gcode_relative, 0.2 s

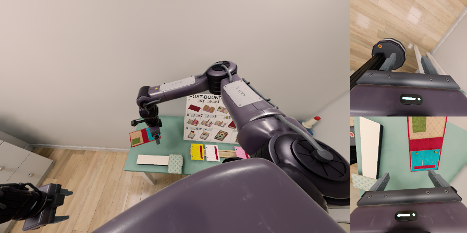R 480 -98 883, 0 0 -100, 99 -14 0, 108. L 330 330 920, 0 0 -100, 99 -15 0, 70. Base. Head -29 52. Camera 122 -34 1489, 54 -30 -79, -48 -88 0

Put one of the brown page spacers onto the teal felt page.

T1 G91 G1 X-45.6 Y-17.5 Z5.9 A-0.1 B-0.3 C0.4 S109.9
T2 G91 G1 X-0.3 Y-0.5 Z0.3
